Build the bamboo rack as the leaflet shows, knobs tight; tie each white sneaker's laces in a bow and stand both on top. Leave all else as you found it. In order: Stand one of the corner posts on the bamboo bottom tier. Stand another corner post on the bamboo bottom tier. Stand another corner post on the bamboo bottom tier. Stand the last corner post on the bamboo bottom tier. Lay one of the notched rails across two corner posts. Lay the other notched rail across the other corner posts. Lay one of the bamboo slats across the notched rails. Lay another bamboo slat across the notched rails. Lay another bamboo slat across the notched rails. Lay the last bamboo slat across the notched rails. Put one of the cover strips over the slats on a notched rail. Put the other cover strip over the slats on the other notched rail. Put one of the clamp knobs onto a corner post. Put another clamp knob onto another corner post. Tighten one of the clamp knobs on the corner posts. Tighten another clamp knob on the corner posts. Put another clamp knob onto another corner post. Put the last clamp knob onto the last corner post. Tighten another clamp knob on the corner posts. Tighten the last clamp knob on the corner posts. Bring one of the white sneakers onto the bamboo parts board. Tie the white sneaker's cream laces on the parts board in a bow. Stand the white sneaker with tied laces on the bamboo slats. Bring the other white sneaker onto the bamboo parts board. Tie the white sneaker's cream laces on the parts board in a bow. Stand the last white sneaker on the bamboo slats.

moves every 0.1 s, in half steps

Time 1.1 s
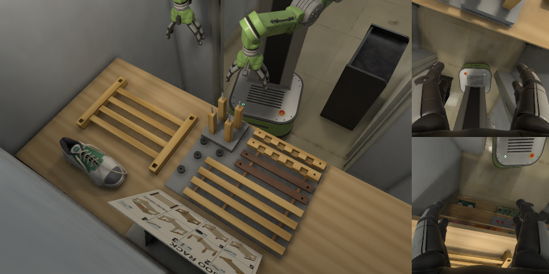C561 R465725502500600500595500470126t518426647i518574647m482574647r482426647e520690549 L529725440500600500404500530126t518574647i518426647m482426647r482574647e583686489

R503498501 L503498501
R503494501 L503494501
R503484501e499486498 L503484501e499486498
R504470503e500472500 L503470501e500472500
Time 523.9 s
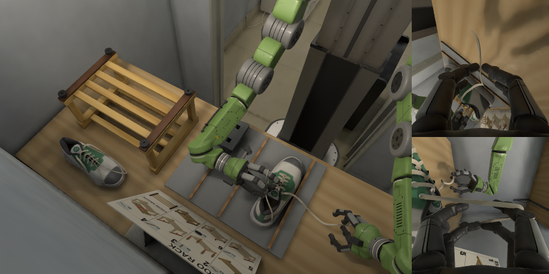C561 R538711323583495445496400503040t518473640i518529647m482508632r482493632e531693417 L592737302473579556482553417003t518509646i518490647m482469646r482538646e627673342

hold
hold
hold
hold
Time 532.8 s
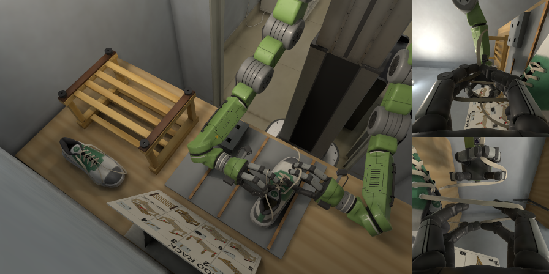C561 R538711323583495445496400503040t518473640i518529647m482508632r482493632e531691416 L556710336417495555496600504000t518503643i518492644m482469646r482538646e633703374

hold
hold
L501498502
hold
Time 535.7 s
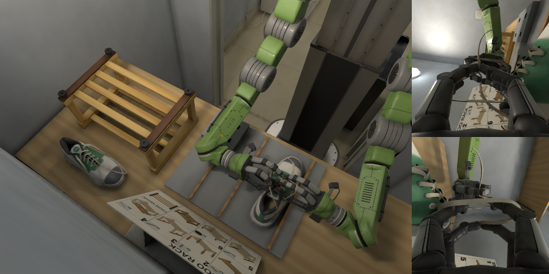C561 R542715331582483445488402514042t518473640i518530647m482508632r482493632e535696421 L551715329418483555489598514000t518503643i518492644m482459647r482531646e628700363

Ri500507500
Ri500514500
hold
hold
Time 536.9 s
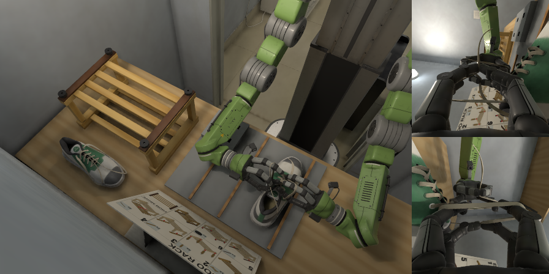C561 R542715330582485445490401512051t518473640i518540647m482508632r482493632e535696421 L551715329418485555490599512000t518503643i518492644m482459647r482531646e628700364

R518498491512500514500 L485498515488500486500
R518500491512500514500 L485502515488500486500
R516502492510500511500 L484502513490500489500
R515502490508500507500 L486502512492498493500
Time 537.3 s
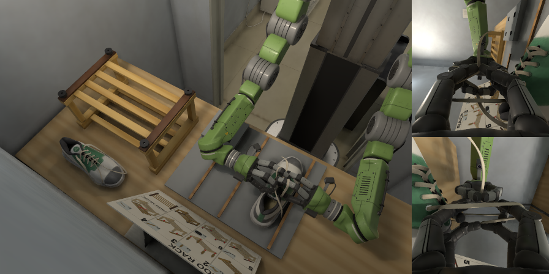C561 R546716328583498445500400504051t518473640i518540647m482508632r482493632e537695422 L547716332417498556500600503000t518503643i518492644m482459647r482531646e628700367

R518502491506500503500 L487500514492498497500
R518500491504500500500 L485500515r500502501
R515500494t500501498 L489500513r500503501
Lr500505501
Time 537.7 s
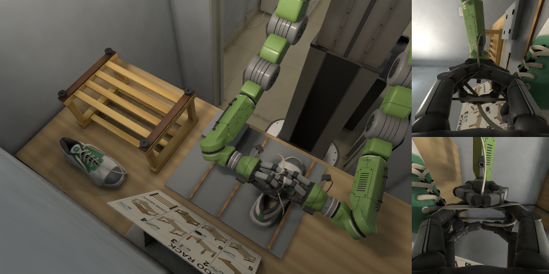C561 R548716326584500445501400501049t518475639i518540647m482509632r482494631e538695422 L545716334416501554501600500000t518503643i518492644m482459646r482530647e628701369

Lr500505501
hold
Lr500505500
hold
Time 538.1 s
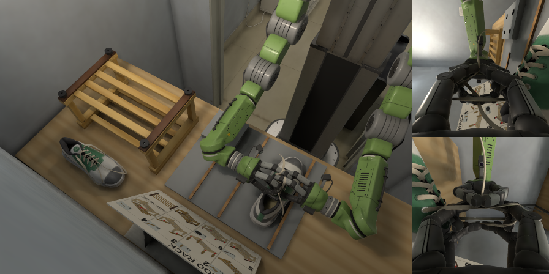C561 R548716326584500445501400501049t518475638i518540647m482509632r482494631e538695422 L545716334416501554501600500000t518503643i518492644m482459646r482531647e628701369

Lr500504499
Lr500504498
hold
Lr500506499
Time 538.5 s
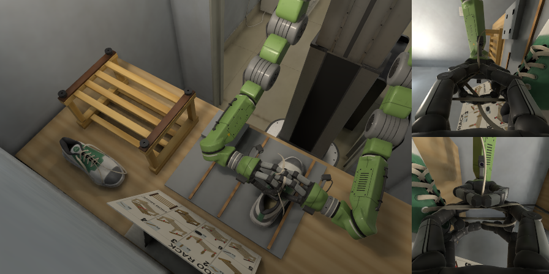C561 R548716326584500445501400501049t518475638i518540647m482509632r482494631e538695422 L545716334416501554501600500000t518503643i518492644m482459646r482529645e628701369

Lr500507501
Lr500508503
Lr500507503
hold
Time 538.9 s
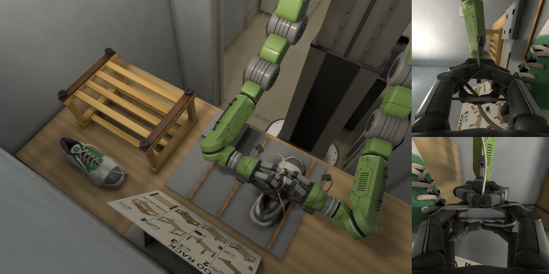C561 R548716326584500445501400501049t518475638i518540647m482509632r482494631e538695421 L545716334416501554501600500000t518503643i518492644m482459646r482532647e628701369

hold
hold
R504500503500502500500 L503502501r500503500
R495498507497502499500 L510502497503504501500r500502499
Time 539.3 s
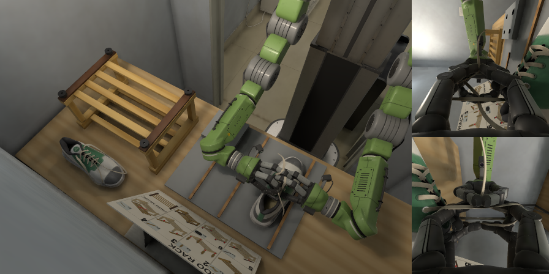C561 R547716327583501445502400502049t518476638i518541647m482508632r482494631e538695422 L545716333416501555501600500000t518503643i518492644m482458646r482532648e628701369

R489496510496502497500 L514498493504502503500r500501498
R486496512495500496500 L518496491507500505500r500502497
R485496515494500492500t500499500 L518496491506500508500r500501498
R485494515493500490500 L516496492506502508500r500500501
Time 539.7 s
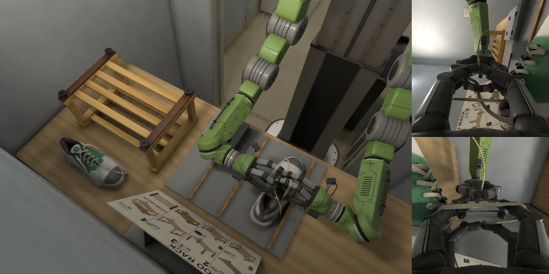C561 R544716329583495445498400505052t518475638i518543647m482508632r482493631e537695422 L549716331417495555497600505000t518503643i518492644m482458647r482531645e629700367

L511496494
R497496504 L504496498501500502500
hold
hold
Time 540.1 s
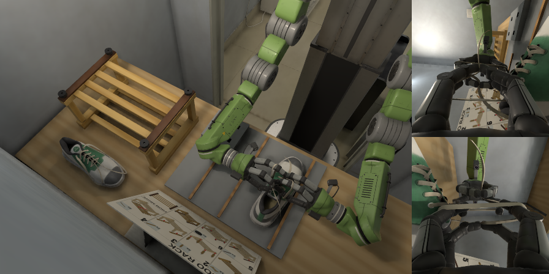C561 R544715329583493445496400507052t518475638i518543647m482508632r482493631e536695422 L549715330417493555496600506000t518503643i518492644m482458647r482531647e629700366

hold
hold
hold
hold
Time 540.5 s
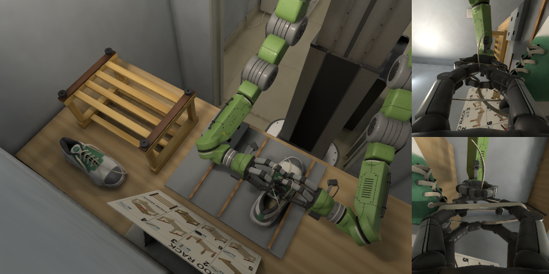C561 R543715329583493445496400507052t518475638i518543647m482508632r482493631e536695422 L549715330417493555496600506000t518503643i518492644m482458647r482531647e629700366

hold
hold
hold
hold
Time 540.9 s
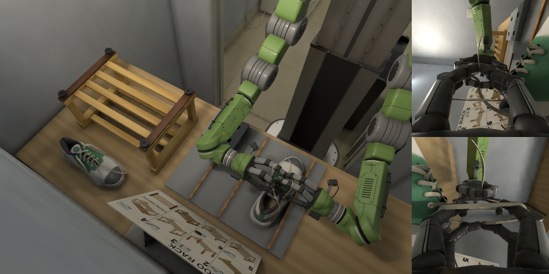C561 R544715329583493445496400507052t518475638i518543647m482508632r482493631e536695422 L549715330417493555496600506000t518503643i518492644m482458647r482531647e629700366

hold
Lm500496500
hold
hold
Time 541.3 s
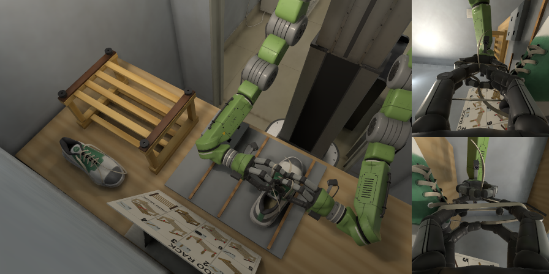C561 R544715329583493445496400507052t518475638i518543647m482508632r482493631e536695422 L549715330417493555496600506000t518503643i518492644m482457647r482531647e629700366

hold
hold
hold
hold
hold
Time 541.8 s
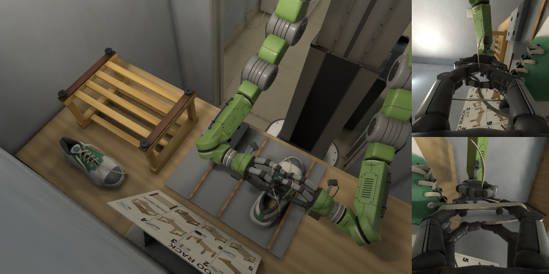C561 R544715329583493445496400507052t518475638i518543647m482508632r482493631e536695422 L549715330417493555496600506000t518503643i518492644m482457647r482531647e629700366

hold
R506500499503500505500 L497498504495500496500
R512500496507500510500 L492500506493500490500
R515498494507500510500 L489500510494500492500
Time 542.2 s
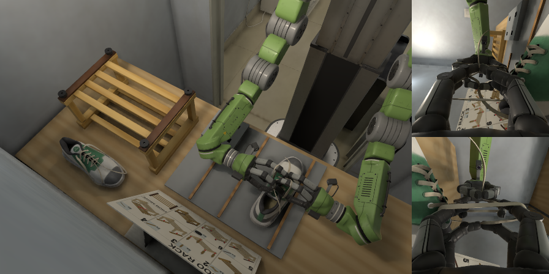C561 R545716329583497445500400505052t518475638i518543647m482508632r482493631e537695423 L549716331417497555500600504000t518503643i518492644m482457647r482531647e629700366

R515500494 L489498510495500496500
R511506494 L489496510
R507510496502500499500 L491492509498500501500
R509508495 L491492509496500502500
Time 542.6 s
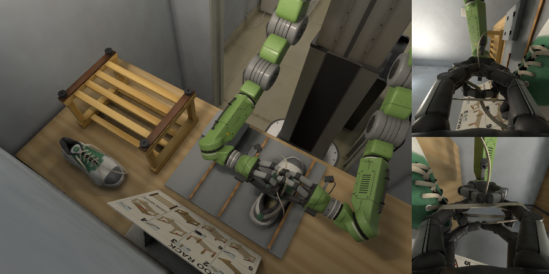C561 R547717327583500445502400503052t518475638i518543647m482508632r482493631e538695422 L546715333417500555502600502000t518503643i518492644m482457647r482531647e628700368

R513506495504500498500 L489494510
R512504496
hold
hold
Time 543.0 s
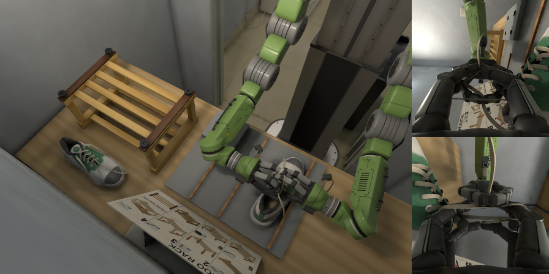C561 R547717327584501445502400501050t518477637i518544647m482508632r482493631e538695421 L545715334416501555502600501000t518503643i518492643m482458647r482532647e628700369

hold
hold
hold
hold
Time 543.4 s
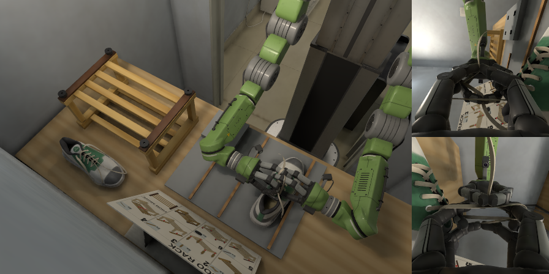C561 R547717327584501445502400501050t518477637i518544647m482508632r482493631e538695421 L545715334416501555502600501000t518503643i518492644m482458647r482532647e628700369

hold
hold
R506502499 L499500503497502504500
R504500500501502497500 L501502502
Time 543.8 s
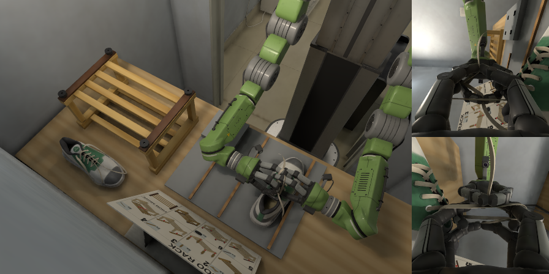C561 R547717327584501445502400501050t518477637i518543647m482508632r482493631e538695421 L545715334416501555501600501000t518503643i518492643m482458647r482532647e628700368

hold
hold
hold
Lm500508500r500493500
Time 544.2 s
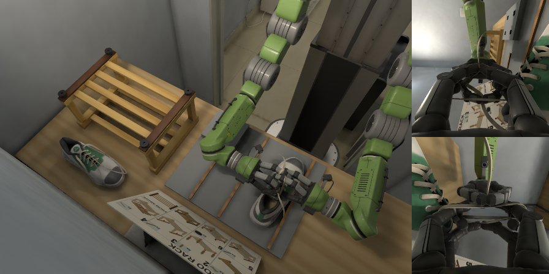C561 R547717326583501445502400501049t518477637i518543647m482508632r482493631e538695422 L545715333417500555501600501000t518503643i518492643m482458647r482531647e628700368

Lm500512501r500489501
Lm500518498r500484497
Lm500518497r500484496
R505500502 Lm500517497r500484495
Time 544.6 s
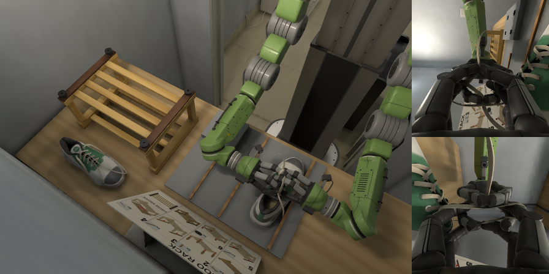C561 R547717326583501445501400501049t518477637i518542647m482508632r482493631e538695422 L545715334417500555500600500000t518503643i518492643m482472646r482517645e628700368

Lm500514497r500486496
Lm500513497r500487496
Lm500513497r500490497
Lm500512497
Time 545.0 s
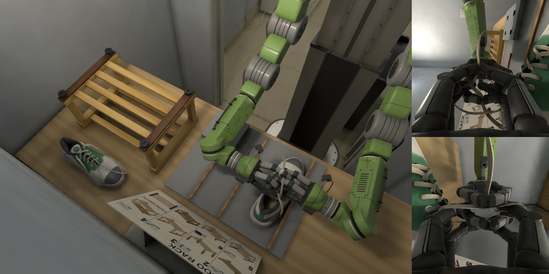C561 R547717326583501445501400501049t518477637i518542647m482508632r482493631e538695422 L545715334417500556500600500000t518503643i518492643m482486643r482501640e628700368

Lm500512497
Lm500512497
Lm500513496r500497498
Lm500513495
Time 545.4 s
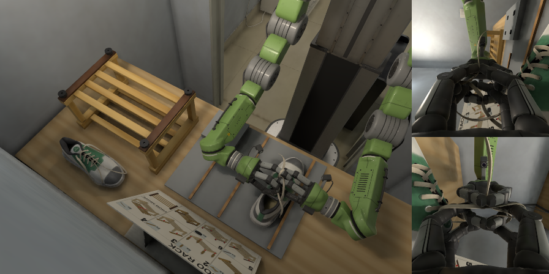C561 R547717326583501445501400501048t518477637i518541647m482508632r482493631e538695422 L545715334417500556500600500000t518503643i518492643m482490644r482502641e628700368

Rt500502500i500485499
Rt500501501i500487501 Lm500512495
Rt500513500i500482497
Rt500518500i500483497
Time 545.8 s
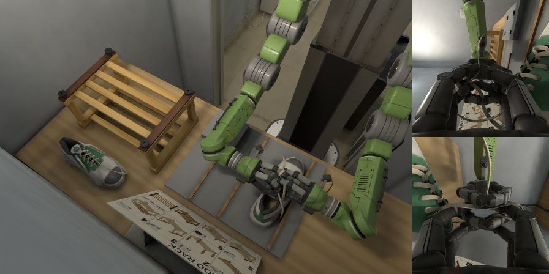C561 R548717326583501445501400500031t518481638i518528647m482508632r482493631e538695422 L545715334417500556500600500000t518503643i518492643m482492644r482504641e628700368

Rt500518498i500484496
R501498502t500519496i500486497
Rt500511498i500487497
Rt500505500i500487497
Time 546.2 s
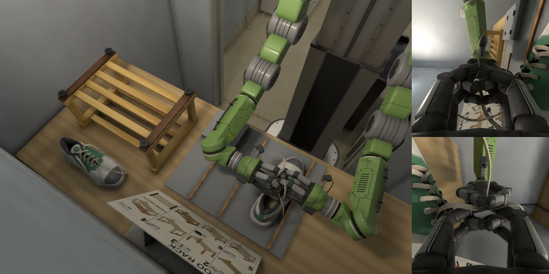C561 R548717326583500444501400501000t518502635i518515644m482508632r482493631e538695422 L545715333417500556500600500000t518503643i518492643m482493644r482504642e628700368

Rt500500501i500487496
Rt500500501i500486495
Ri500486495
Ri500486495
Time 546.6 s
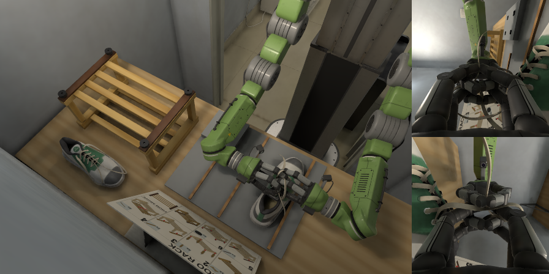C561 R548717326583500444501400501000t518502638i518512645m482508632r482493631e538695422 L545715333417500556500600500000t518503643i518492643m482493644r482504642e628700368

Ri500486494
Ri500486494
R499498503501500502500 L503500501497500499500
R490496507506500508500 L512504496494500492500
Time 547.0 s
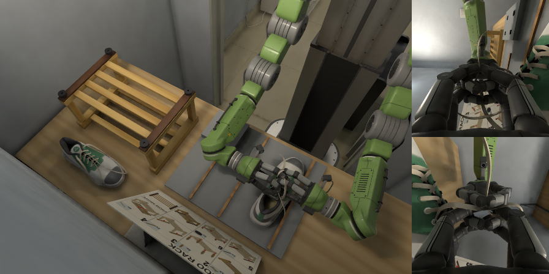C561 R548717326583500444501400500000t518501638i518511645m482508632r482493631e538695422 L545715334417500556500600500000t518503643i518492643m482493644r482504642e628700368

R484494513513500516500 L518506491487500484500
R488496511515500521500 L517504494485500479500
R493498508515500524500 L510502497483500475500
R496500505516500526500 L506502499484500474500
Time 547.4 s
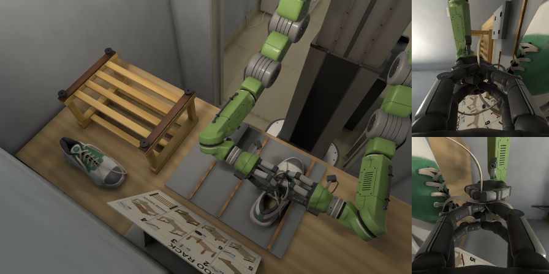C561 R545717328582518445515402490000t518500639i518510645m482508632r482493631e539694424 L548717332418518555515598490000t518503643i518492643m482493644r482504642e629699369

R495500503516500526500 L506502499484500474500
R494502505517498525500 L508504498482500473500
R494502505516500526500t500503499 L508502498482500473500
R494502505516500528500 L506502499483500475500
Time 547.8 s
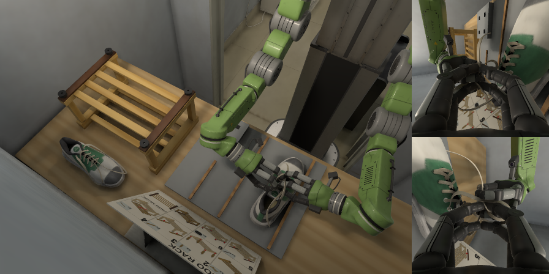C561 R544719329576539449532408478000t518500639i518510645m482507631r482493631e540692425 L549718331423539551533592478000t518503643i518492644m482493644r482504642e629698369

R496504505516500528500 L506504499483500475500
R497502504517500525500r500501499 L504506500482500473500
R497504504517500525500 L504506500484500472500
R495504503516498528500 L506506499484500472500
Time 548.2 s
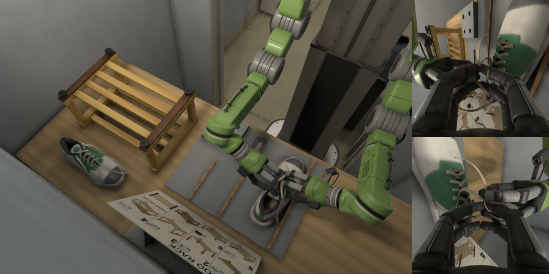C561 R543720329567558454548419467000t518500639i518510645m482507631r482493631e542690424 L550720330433559544549581467000t518503643i518492644m482493644r482504642e627696370

R495504503516498528500 L506506499483500475500
R497504504517500525500 L505508502483500475500
R497504504516500523500 L505506502485500476500
R497502504510498515500 L505504502490502485500
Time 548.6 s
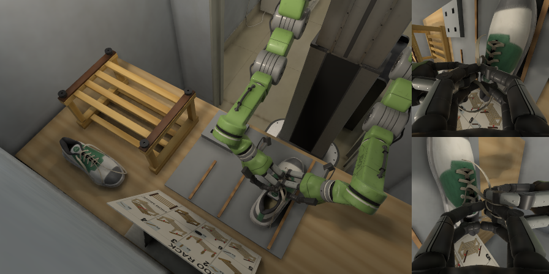C561 R542722330555574463562433458000t518500639i518511646m482507631r482493631e543688421 L551722330444574536562567459000t518502643i518491644m482493644r482505642e625695371

hold
hold
L503500501499500498500
hold
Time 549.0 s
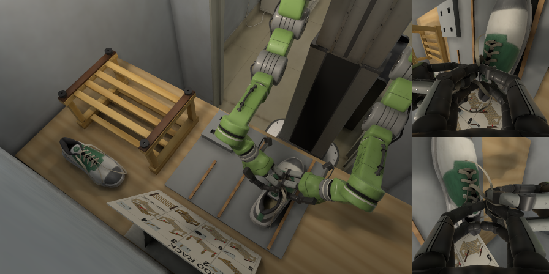C561 R542723330554576464564435458000t518500639i518511646m482507631r482493631e543687421 L551722330446576535564565458000t518502643i518490644m482494643r482505642e625694371

R496498505501500502500 L505502502498502496500
R489498510504500507500 L513502495496502493500
R482498514508498512500 L520502492494502489500
R477498516507498510500 L525502487493500490500
